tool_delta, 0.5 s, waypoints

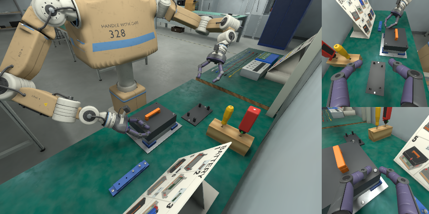R -52 471 421, 85 50 15, 17 0 -98, 16, tips 0 -16 146, 0 16 147. L 235 335 649, -45 64 -62, -82 0 58, 62, tips 0 40 146, 0 -39 146. Base. Camera 578, 1 63 78, 100 -2 0

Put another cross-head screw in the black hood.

R514524476500500500499t500501500i500499500 L500500500500500500501t500500500i500500500 B500500500
